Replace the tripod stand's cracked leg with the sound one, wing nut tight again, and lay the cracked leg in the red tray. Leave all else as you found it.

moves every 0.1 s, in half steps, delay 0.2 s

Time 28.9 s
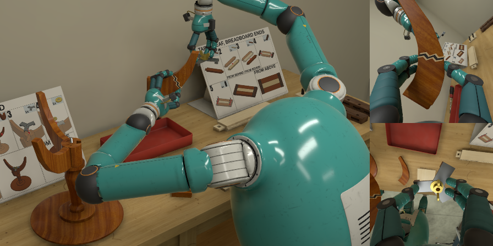C527 R524680734501600500567499575053t500466645i512537647m488536647e597646726 L499687696544483588552585491045t500530646i512469646m488466646e449702578

B499467451
B499468452
B499471456
B499476464
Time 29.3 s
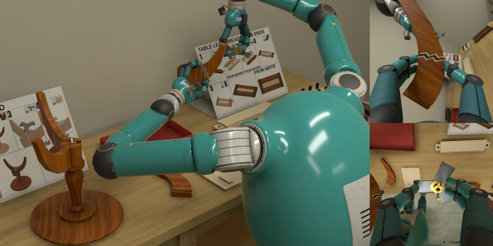C527 R555680750501600500577500564053t500466645i512537647m488536647e626646732 L524687717556483581550585483045t500530646i512469646m488466646e458702607

B500482474
B500489484
hold
hold
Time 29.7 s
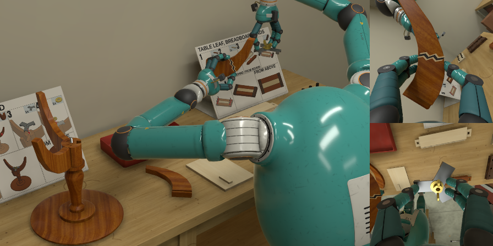C527 R577680759500600500583500556053t500466645i512537647m488536647e643646733 L543687728564483575548585478045t500530646i512469646m488466646e465702623

hold
hold
hold
hold
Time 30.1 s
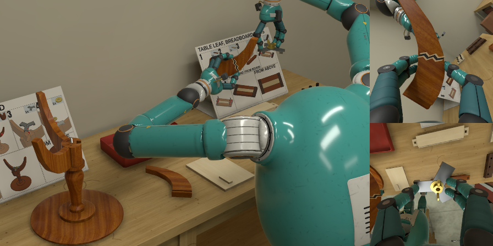C527 R577680759501600500583500556053t500466645i512537647m488536647e643646733 L543687728564483575549585478045t500530646i512469646m488466646e465702622

hold
hold
L489518503492492500500
L476540507482482498500
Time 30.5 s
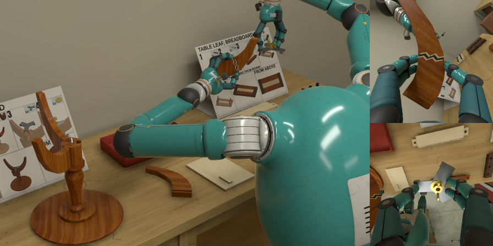C527 R577680759501600500583500556053t500466645i512537647m488536647e643646733 L544687729564483575548585478045t500530646i512469646m488466646e465702623

L456558515469474497500
L435564525459468495500
L422564532455466497500
L416560535451466498500
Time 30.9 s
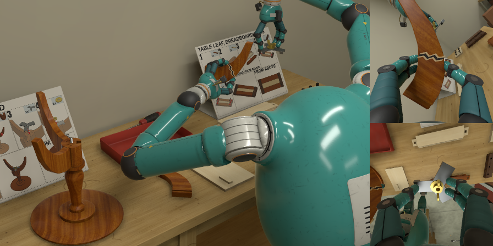C527 R577680759501600500583500556053t500466645i512537647m488536647e643646733 L536697731552496585553580471045t500530646i512469646m488466646e473726619

L411554535449470500500
L408550535449474500500t500468487
L402550532446478500500
L401550528445482498500
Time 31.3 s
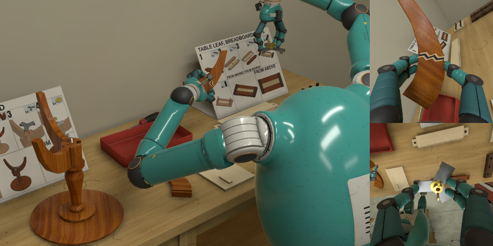C527 R577680759501600500583500556053t500466645i512537647m488536647e643646733 L517710739532528590562566458045t500530646i512469646m488466646e473722623

L399552523443484500500
L402556518442486498500
L405560509443488497500
L409564499443492497500
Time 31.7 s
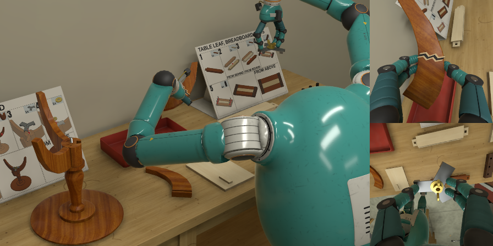C527 R577680759501600500583500556053t500466645i512537647m488536647e643646733 L496723744522563575570544443045t500530646i512469646m488466646e471708632

L421564485446496497500
L432560477452500497500
L444554471458502497500
L454544467465502498500
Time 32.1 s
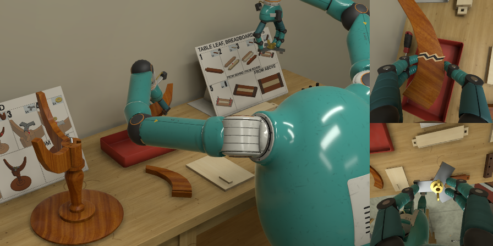C527 R577680759501600500583500556053t500466645i512537647m488536647e643646733 L478737743522587545573516434045t500530646i512469646m488466646e476699645

L466530471475502500500
L480516483486502500500
L493506493
L497502497497500503500
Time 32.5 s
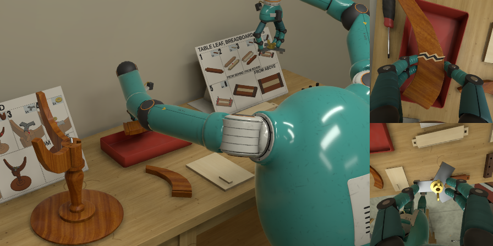C527 R577680759501600500583500556053t500466645i512537647m488536647e643646733 L470746736525594524572499430045t500530646i512469646m488466646e482695653

hold
hold
hold
L501512499
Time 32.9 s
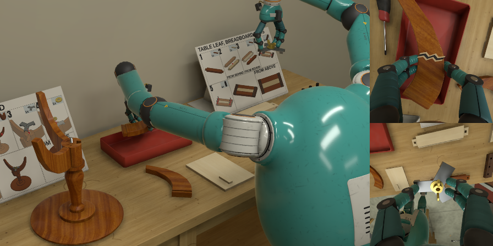C527 R577680759501600500583500556053t500466645i512537647m488536647e643646733 L469746736524595522571498430045t500530646i512469646m488466646e482695653

L503526497
L503542497
L504550499503500500500
L504556496
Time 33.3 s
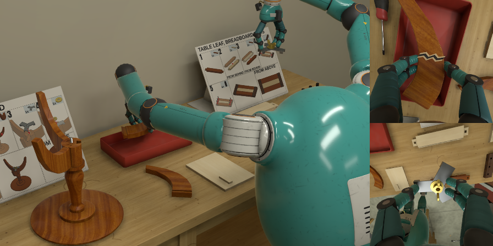C527 R577680759501600500583500556053t500466645i512537647m488536647e643646733 L469750735524595522571498430045t500530646i512469646m488466646e482697653

L503554494
L504546496501500501500
L503536497
L501526499
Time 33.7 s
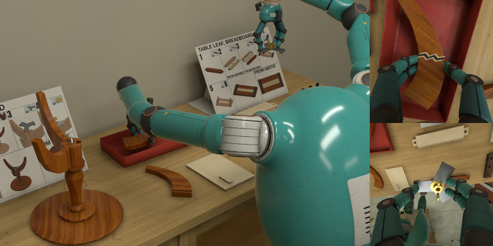C527 R577680759501600500583500556053t500466645i512537647m488536647e643646733 L470762735524594523571499430045t500530646i512469646m488466646e483703651

L501520499t500476492i500522494m500519496
Lt500491498i500508498m500507499
L501510499t500501500i500499500m500499500
Lt500502500i500498500m500498500
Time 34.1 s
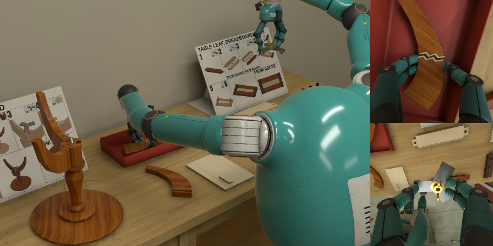C527 R578680759501600500583500556053t500466645i512537647m488536647e643646733 L470766735523594524571500430046t500531646i512469646m488466646e483705651

Lt500502500i500496500m500496501
Lt500503500i500496500m500494501
Lt500510499i500491500m500487502
Lt500510499i500493500m500485502
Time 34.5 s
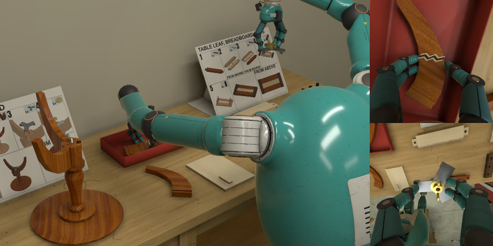C527 R578680759501600500583500556053t500466645i512537647m488536647e643646733 L470767735523594524571500430051t500534646i512466646m488467645e483705651

Lt500506499m500483502
Lt500501500m500484502
Lm500485501
Lm500487501
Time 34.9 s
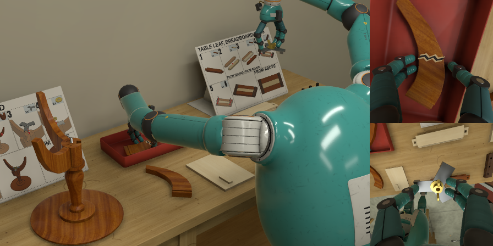C527 R578680759501600500583500556053t500466645i512537647m488536647e643646733 L471766735523594524571500430066t500543645i512460646m488459646e483705651

hold
hold
hold
L499496496t500502500i500498500m500492500
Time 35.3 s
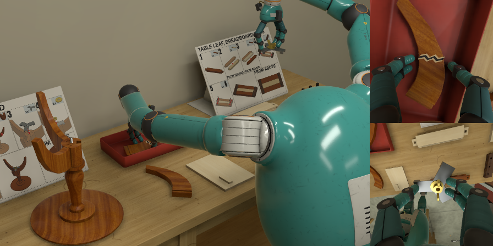C527 R578680759501600500583500556053t500466645i512537647m488536647e643646733 L471766735523594524571501430070t500542645i512459646m488452647e483705651

L500478497m500493500
L501450501497498497500m500499500
L507430504499492499500m500509500
L518420510496482501500m500511500
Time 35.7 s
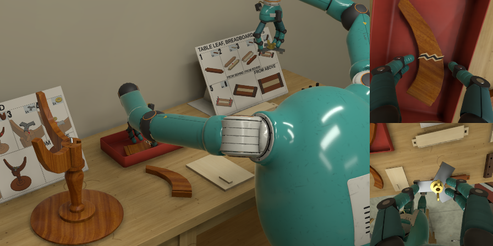C527 R577680759501600500583500556053t500466645i512537647m488536647e643646733 L471761735523594523572499430075t500544645i512458646m488445647e482703650

L527420513493472501500m500510500e496472504
L531430514493468501500e501476507
L530448510493472501500e503482509
L520470506496484499500
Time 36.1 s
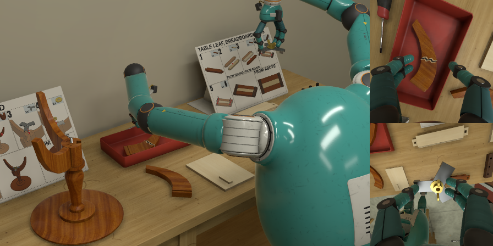C527 R578680759501600500583500556053t500466645i512537647m488536647e643646733 L476745737518596523583498445070t500544645i512458646m488456647e480697650

L507492501499494499500
hold
hold
B499500501
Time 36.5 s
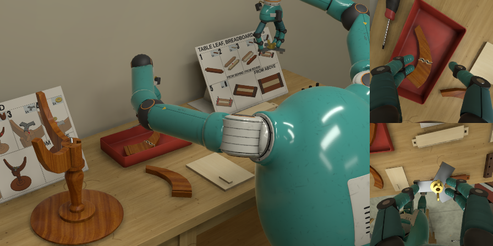C527 R577680759501600500583500556053t500466645i512537647m488536647e643646733 L478741738516596523587497451070t500544645i512458646m488457647e480696651

B492502508
B478505520
B463508533
B451509544
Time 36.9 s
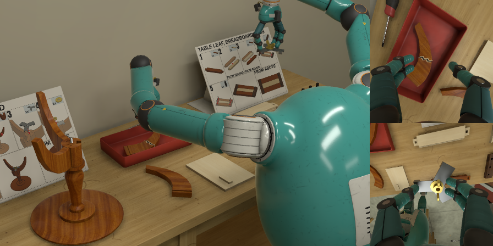C527 R575681756501600499581500558053t500466645i512537647m488536647e641646730 L476742732516596523588496453070t500544645i512458646m488457647e481696644

L503494492 B444510550
B444510550
B449510546
B459508538
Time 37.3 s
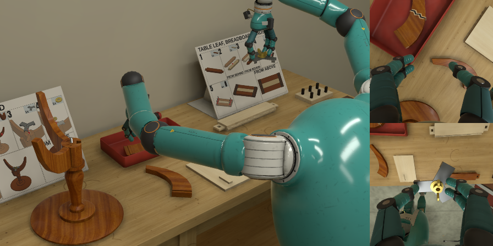C527 R565680729501600500572500569053t500466645i512537647m488536647e634646714 L470741691512596525594497466070t500544645i512458646m488457647e487696606

B472505526
B488502511
hold
hold
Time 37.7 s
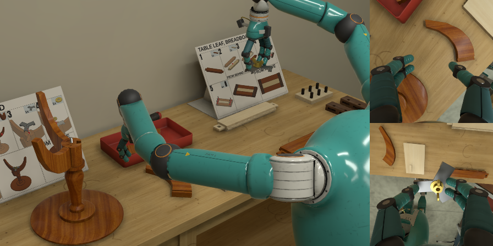C527 R561680712501600500566499575053t500466645i512537647m488536647e630646705 L470741667510596527597497474070t500544645i512458646m488457647e493696585

hold
hold
hold
hold
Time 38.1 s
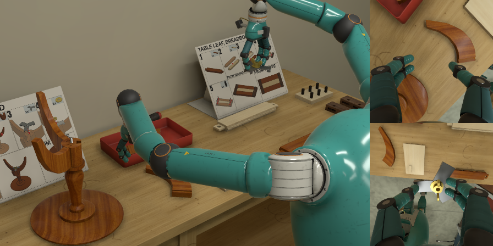C527 R560680714501600500567500575053t500466645i512537647m488536647e630646705 L469741669511596526596497474070t500544645i512458646m488457647e492696586

hold
hold
hold
L511502500500490500500
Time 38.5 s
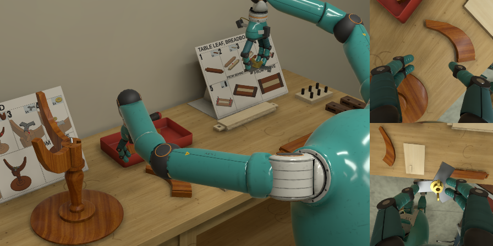C527 R560680714501600500567500575053t500466645i512537647m488536647e630646705 L469741669511596526596497474070t500544645i512458646m488457647e492696586

L523508503501476501500
L538516507501464501500
L549520510501454501500
L561524513503448503500
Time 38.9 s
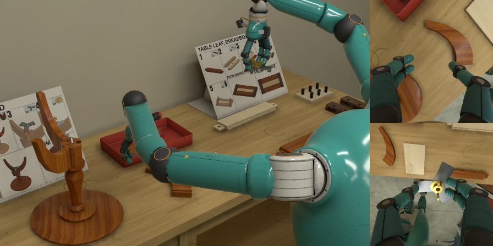C527 R560680714501600500567500575053t500466645i512537647m488536647e630646705 L474743670506596528599497489070t500544645i512458646m488457647e492699583

L568526515503448503500
L576526515503448503500
L578526513501450504500
L571520512501458501500
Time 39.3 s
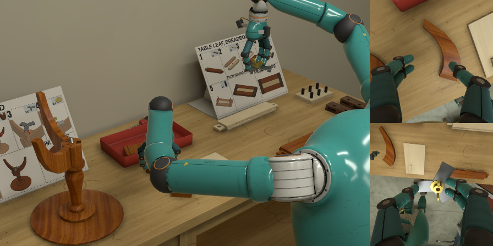C527 R560680714501600500567500575053t500466645i512537647m488536647e630646705 L488748673493595529596499527070t500544645i512458646m488457647e493705582

L557514509501468501500
L534510503500480500500
L516504502500490500500
L506502500
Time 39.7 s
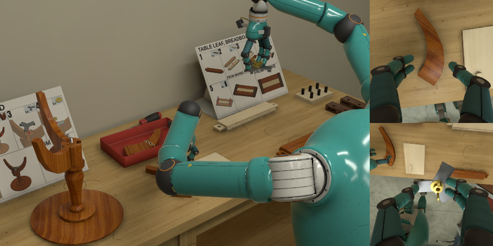C527 R560680714501600500567500575053t500466645i512537647m488536647e630646705 L500752675484595527587500550070t500544645i512458646m488457647e496708586

hold
hold
hold
L497510503t500498500i500502500m500501500
L497520506t500493500i500505500m500505500e508516503
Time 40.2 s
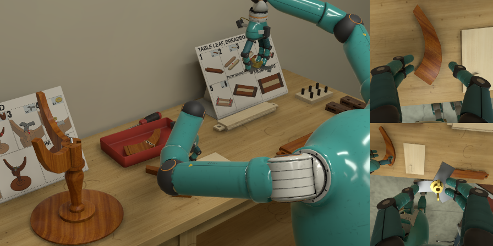C527 R560680714501600500567500575053t500466645i512537647m488536647e630646705 L500752675484595527586500551070t500544645i512458646m488457647e496708586

L499534510t500497500i500502500m500502500
L499542513t500492500i500506500m500506500
L499544513501502499500t500502500i500499500m500499500
L497544511i500498500m500499500
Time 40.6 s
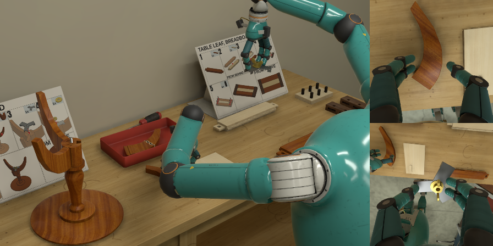C527 R560680714501600500567500575053t500466645i512537647m488536647e630646705 L500758677484595526586500551062t500539645i512461646m488460647e499712587

L497538511
L497528508
L500514503
L501504501t500501500
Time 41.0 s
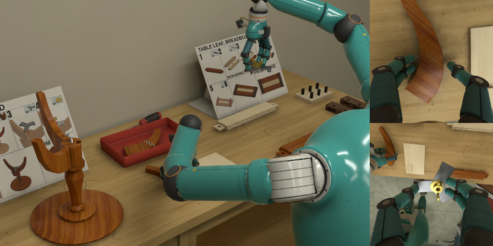C527 R560680714501600500567500575053t500466645i512537647m488536647e630646705 L499766679485595527586499550065t500541645i512459646m488459647e501715589

hold
L500500500t500496500i500504500m500504500
Lt500495500i500505500m500505500
Lt500495500
Lt500495500i500505500m500505500
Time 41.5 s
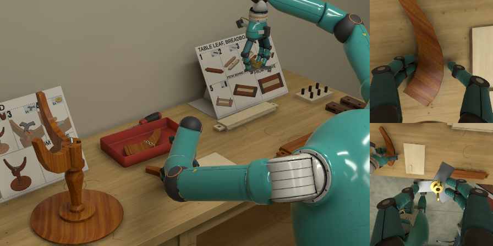C527 R560680714501600500567500575053t500466645i512537647m488536647e630646705 L499767679485595527586499550063t500540645i512460646m488460647e501715589

Lt500495500i500505500m500505500
Lt500495500i500505500m500505500
Lt500495500i500505500m500500499
Lt500501500i500505500m500499500
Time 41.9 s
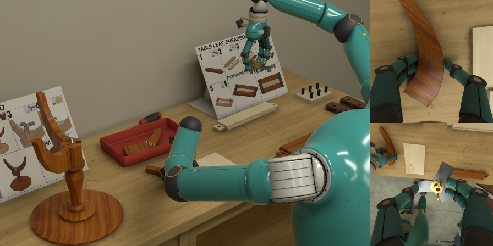C527 R560680714501600500567500575053t500466645i512537647m488536647e630646705 L499767679485595527586499550052t500534645i512466646m488464647e501715589

Lt500499500i500501500m500501500
Lt500488497i500509498m500512498
Lt500474492i500517496m500521496
Lt500466487i500525493m500526493
Lt500468488
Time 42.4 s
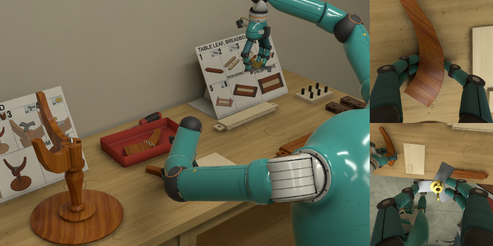C527 R560680714501600500567500575053t500466645i512537647m488536647e630646705 L499767679485595527586499550047t500531645i512469646m488466646e501715589

L500498500t500468488i500525493m500527493
L500486500
L503472500
L510456499503504503500
L523446497508510506500
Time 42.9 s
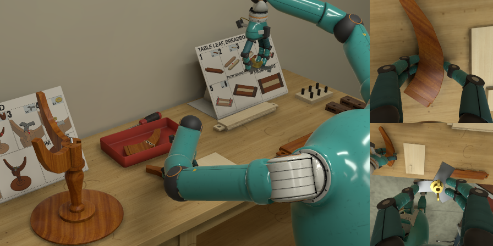C527 R560680714501600500567500575053t500466645i512537647m488536647e630646705 L499764679485595527586499550046t500531645i512469646m488466646e500714589

L538444493513516510500
L555448490517522514500
L574454489521528519500
L588458486522534523500e493510482
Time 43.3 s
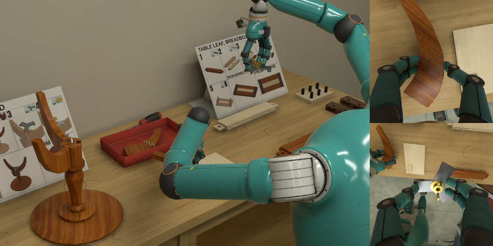C527 R560680714501600500567500575053t500466645i512537647m488536647e630646705 L507753678481591538592502540046t500531645i512469646m488466646e497711585

L591456484522536528500
L591450484521534530500
L585442484521534530500
L578438482520536528500
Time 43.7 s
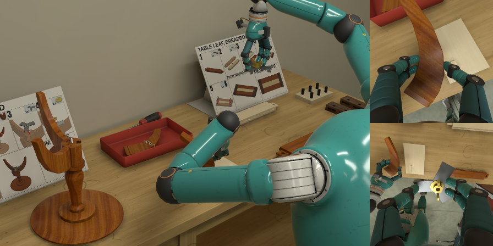C527 R560680714501600500567500575053t500466645i512537647m488536647e630646705 L526743675476579557597516518046t500531645i512469646m488466646e496712583

L562446483514530523500
L543456489510522516500
L523476494506512509500
L507492499503504503500
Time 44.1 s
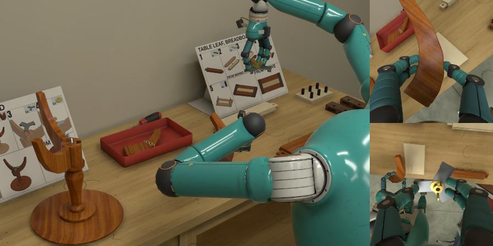C527 R560680714501600500567500575053t500466645i512537647m488536647e630646705 L540731672478567571595532499046t500531645i512469646m488466646e495708585

hold
L500500500
hold
B504503505
B512509513
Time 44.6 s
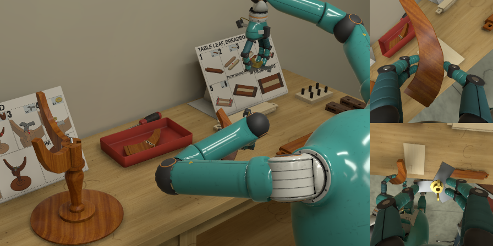C527 R560680714501600500567500575053t500466645i512537647m488536647e630646705 L541730672478566572594534498046t500531645i512469646m488466646e495707585

B520517523
B527524532
B532529540
B536533545
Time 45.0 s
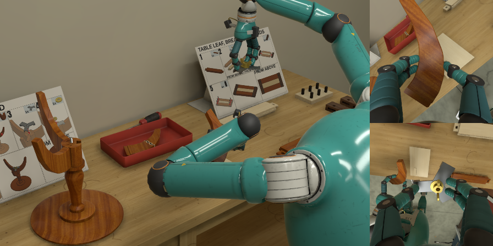C527 R543680711500600500562500579053t500466645i512537647m488536647e613646706 L525730668473566570594534504046t500531645i512469646m488466646e485707579

B539535548
B540536549
B540536549
B538534547
